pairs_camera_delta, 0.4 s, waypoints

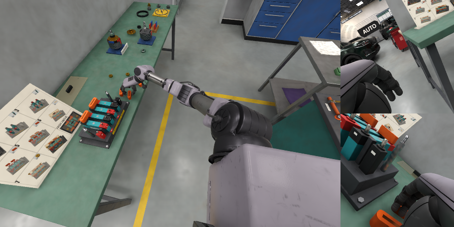R -289 -142 896, -26 53 81, -96 -4 -28, 32, tips 15 24 124, 23 70 125, 5 71 125, -11 40 66, -27 38 59. L -121 655 457, -27 32 91, 95 22 20, 42, tips 15 -18 124, 23 -75 125, 5 -75 125, -13 -76 122, -34 -76 109. Base. Camera 1527, 0 -52 -86

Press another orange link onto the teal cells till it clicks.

R: position x=+0 y=+7 z=+11 rotation rx=+0.1 ry=+0.0 rz=+0.0 grip=-15 thumb thumb_x=+0 thumb_y=+8 thumb_z=+0 index index_x=-1 index_y=-8 index_z=+0 middle middle_x=+0 middle_y=-8 middle_z=+0 ring ring_x=+0 ring_y=+0 ring_z=+0 little little_x=+0 little_y=+0 little_z=+0 | L: position x=+0 y=+0 z=+0 grip=+1 thumb thumb_x=+0 thumb_y=+0 thumb_z=+0 index index_x=+0 index_y=+0 index_z=+0 middle middle_x=+0 middle_y=+1 middle_z=+0 ring ring_x=+0 ring_y=+0 ring_z=+0 little little_x=+0 little_y=+0 little_z=+0 | base forward=+0 left=+0 turn_left=+0.0
